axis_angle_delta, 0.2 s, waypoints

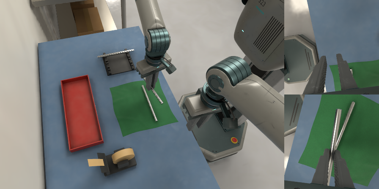R 545 -16 83, 0 0 -100, 98 21 0, 12. L 489 242 188, 0 0 -100, 100 0 0, 24. Base. Camera 757 425 756, -20 -51 -84, -95 30 5

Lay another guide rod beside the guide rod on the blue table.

right position: -1.3 3.6 -1.0; rotation: 0.04 0.00 -1.00 11.5; gripper: 0.0
left position: 0.0 0.0 0.0
base: 0.0 0.0 0.0
